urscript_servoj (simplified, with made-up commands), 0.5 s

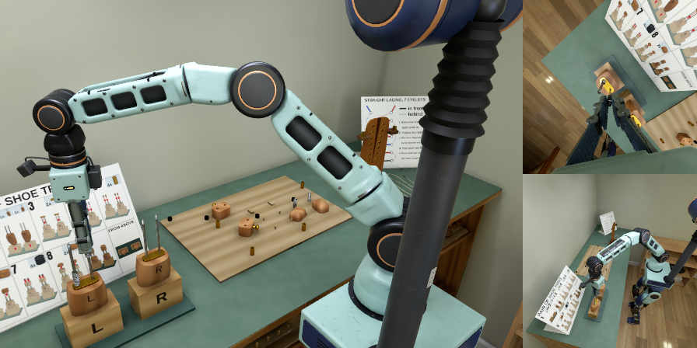R joints -33 44 22 62 -15 76 -15, 466 436 268, -1 0 -100, 93 -38 -1, 11. Torso joints 438. Base. Camera -309 594 811, 69 -55 -47, -61 -79 3
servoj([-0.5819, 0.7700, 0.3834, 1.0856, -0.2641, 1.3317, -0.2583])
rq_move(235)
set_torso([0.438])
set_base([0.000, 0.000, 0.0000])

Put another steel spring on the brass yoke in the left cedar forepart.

servoj([-0.5770, 0.8085, 0.3706, 1.1816, -0.2772, 1.1956, -0.2438])
rq_move(255)
set_base([0.000, 0.000, 0.0001])
